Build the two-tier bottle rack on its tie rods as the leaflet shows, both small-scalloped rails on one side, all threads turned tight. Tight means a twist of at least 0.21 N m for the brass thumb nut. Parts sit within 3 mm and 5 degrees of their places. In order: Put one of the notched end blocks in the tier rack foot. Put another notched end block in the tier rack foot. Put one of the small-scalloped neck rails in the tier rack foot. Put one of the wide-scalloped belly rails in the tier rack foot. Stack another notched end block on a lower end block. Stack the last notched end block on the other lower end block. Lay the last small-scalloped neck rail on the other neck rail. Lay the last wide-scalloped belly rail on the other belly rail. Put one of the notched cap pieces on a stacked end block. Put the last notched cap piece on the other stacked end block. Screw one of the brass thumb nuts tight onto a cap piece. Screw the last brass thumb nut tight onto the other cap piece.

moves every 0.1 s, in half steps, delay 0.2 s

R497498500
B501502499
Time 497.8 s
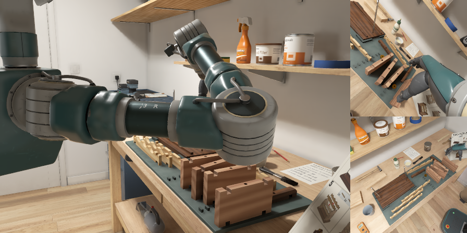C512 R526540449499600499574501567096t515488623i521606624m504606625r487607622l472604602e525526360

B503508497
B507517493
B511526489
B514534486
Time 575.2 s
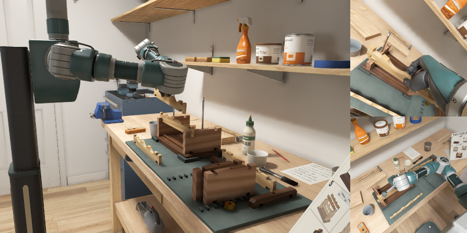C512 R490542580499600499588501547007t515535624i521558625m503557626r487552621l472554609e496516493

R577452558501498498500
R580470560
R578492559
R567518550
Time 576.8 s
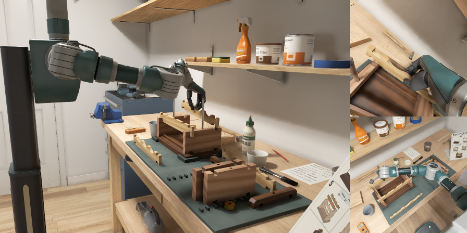C512 R524564603499600500588501548007t515535624i521558625m504557625r488552621l472554609e492524509

hold
hold
hold
R496502502498500499500
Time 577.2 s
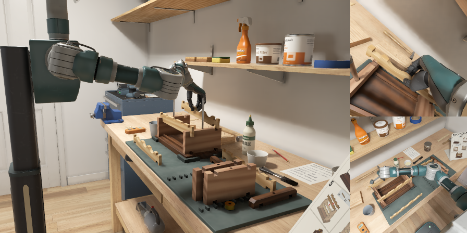C512 R524565603499600500588501548007t515535624i521558625m504557625r488552621l472554609e492524509

R494506501495500496500e499492507
R494508501494500495500
R494508501494500495500
R496508499494500495500
R496508499494500495500
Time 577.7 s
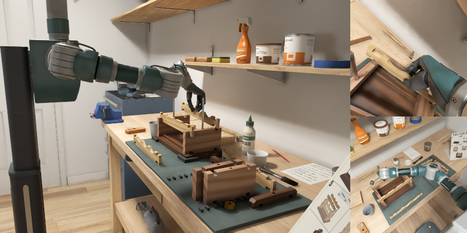C512 R524566603501600497587501548007t515535624i521558625m504557625r488552621l472554609e492523509

R497508500495500496500
R496510502
R496510502498500499500
R497508500
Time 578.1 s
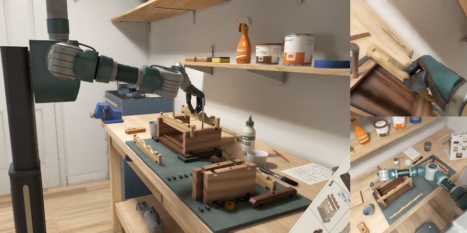C512 R524568603504600493587500548007t515535624i521558625m504557625r488552621l472554609e491523511

R497508500
R497510500
R497510500
R497510500
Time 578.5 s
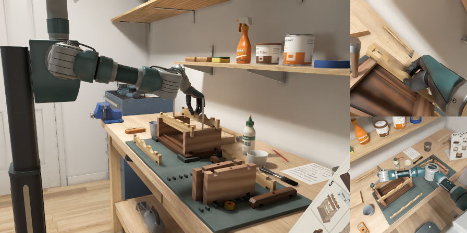C512 R524571603504600493587500548007t515535624i521558625m504557625r488552621l472554609e491524511

R497510500t501514496r499500500
R496510499
R496508499i499493498r500499500
R497508500
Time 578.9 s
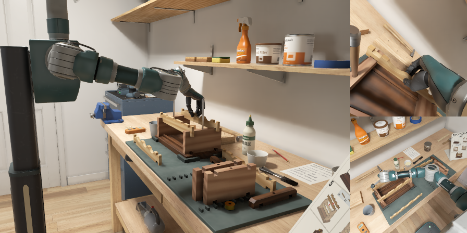C512 R524573603504600493587500548007t515535624i521558625m504557625r488552621l472554609e491526511

R497508500
R497510500
hold
R497504500
